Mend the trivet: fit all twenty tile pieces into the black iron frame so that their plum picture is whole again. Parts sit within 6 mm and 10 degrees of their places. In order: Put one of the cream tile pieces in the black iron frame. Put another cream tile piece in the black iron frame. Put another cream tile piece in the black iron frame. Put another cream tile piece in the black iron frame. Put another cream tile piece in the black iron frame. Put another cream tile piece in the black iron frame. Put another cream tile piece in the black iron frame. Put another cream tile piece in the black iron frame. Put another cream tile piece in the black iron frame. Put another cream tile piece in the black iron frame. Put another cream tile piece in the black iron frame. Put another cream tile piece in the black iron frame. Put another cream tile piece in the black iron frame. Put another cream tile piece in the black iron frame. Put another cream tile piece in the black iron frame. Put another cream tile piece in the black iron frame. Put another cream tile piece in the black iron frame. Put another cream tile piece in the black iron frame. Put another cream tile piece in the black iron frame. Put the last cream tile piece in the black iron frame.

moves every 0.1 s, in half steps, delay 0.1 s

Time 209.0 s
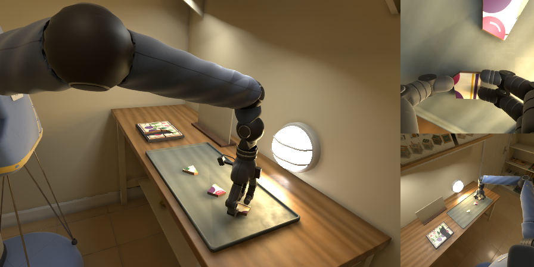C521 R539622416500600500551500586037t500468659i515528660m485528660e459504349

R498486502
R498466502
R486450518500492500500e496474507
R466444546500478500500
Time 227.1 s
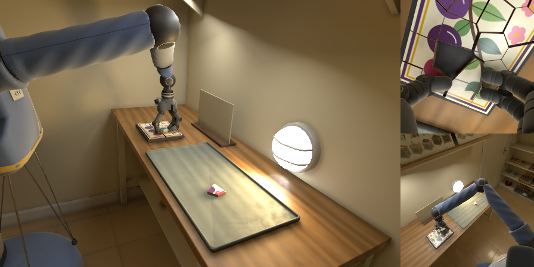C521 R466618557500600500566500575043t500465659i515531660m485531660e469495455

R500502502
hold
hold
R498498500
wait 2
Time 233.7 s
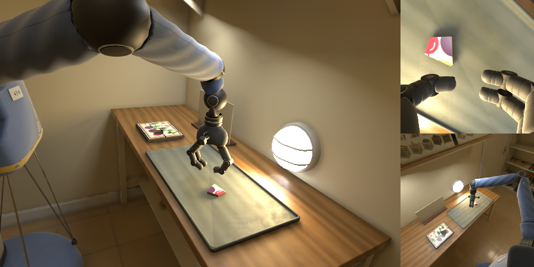C521 R516611454501600500414501552035t500472658i515530660m485530660e463492364

R498496500500500500500i500495500m500495500
R498496502t500502500i500495500m500495500
Rt500502500m500495500
Rt500503500i500495500m500495500
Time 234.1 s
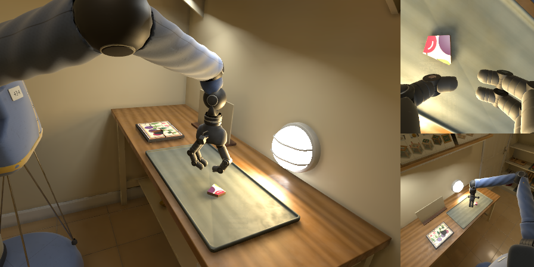C521 R516611454500600500414500552027t500474658i515524660m485524660e463492364

Rt500503500i500496500m500495500
Rt500503500i500496500m500495500
Rt500504500i500495500m500495500
Rt500504500m500495500
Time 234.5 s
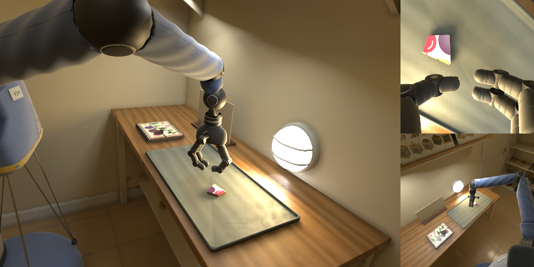C521 R516611454500600500414500552017t500478658i515518660m485517660e463492364

Rt500504500i500495500m500495500
Rt500504500i500495500m500495500
Rt500504500m500495500
Rt500504500i500495500m500495500
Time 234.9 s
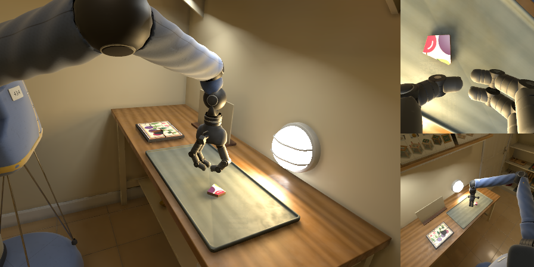C521 R516611454500600500414500552008t500482659i515513660m485512660e463492364

Rt500504500i500495500m500496500
Rt500499500i500502500m500504500
R503496486t500490500i500513500m500515500
R509494465t500481500i500522500m500519500
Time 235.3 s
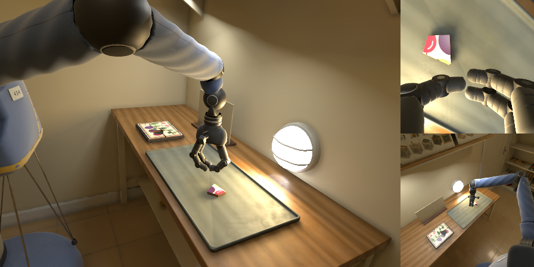C521 R516611454500600500414500552000t500486659i515509660m485508660e463492364

R518496438500496500500t500481501i500521501m500521501
R526500420500492500500i500515501m500515501e479508451
R523512425500492500500
R514524450500494500500t500498500
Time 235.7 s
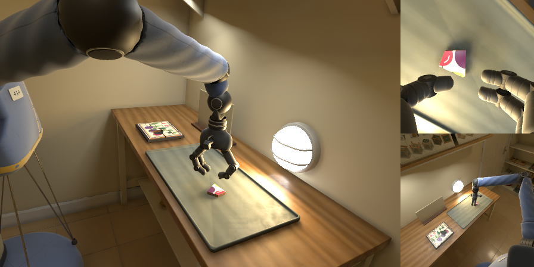C521 R520611442500600500413500549043t500466660i515532660m485531661e460493357

R507522477
R502508492
hold
hold
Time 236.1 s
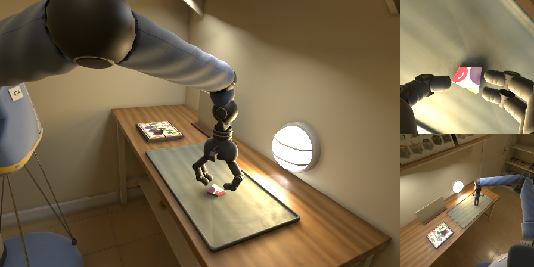C521 R523616435500600500412500547048t500464660i515535661m485535661e459496353

hold
hold
hold
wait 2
R498508502
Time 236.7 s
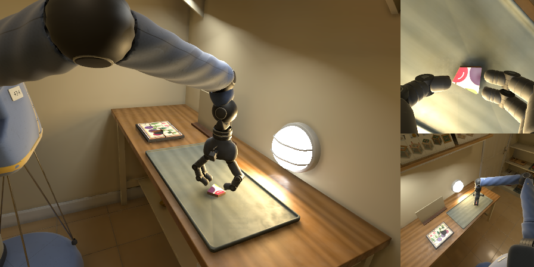C521 R523615435500600500412500547048t500464660i515535661m485535661e459496353

R498520502
R498526502
R498522502
R498514502
